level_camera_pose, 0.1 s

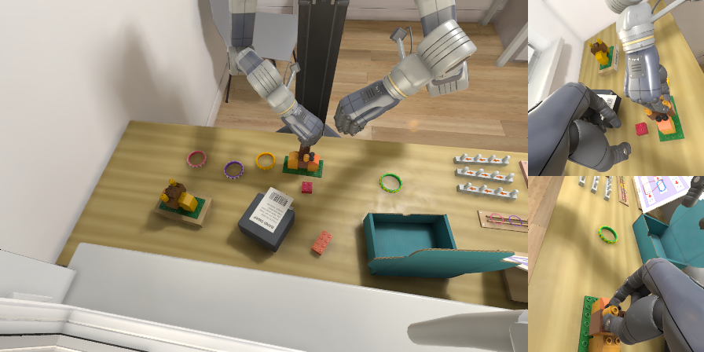R 88 649 487, 6 100 4, 85 -3 -52, 3, tips 15 34 124, 16 59 125, 7 45 63, -10 43 56, -22 42 51. L 170 516 424, -3 100 3, 99 2 14, 11, tips 15 -28 125, 15 -65 126, 6 -44 74, -10 -40 66, -21 -39 59. Base. Camera 1521, -6 87 50, 100 7 0
R522662372506600504585497448003t500500500i500500500m500500500r500500500l500500500 L542629356497600503599502514011t500500500i500500500m500500500r500500500l500500500 B500500500

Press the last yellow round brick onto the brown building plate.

R522663372506600504585497448000t503517494i503482493 L543629356497600503599502514011t500500499
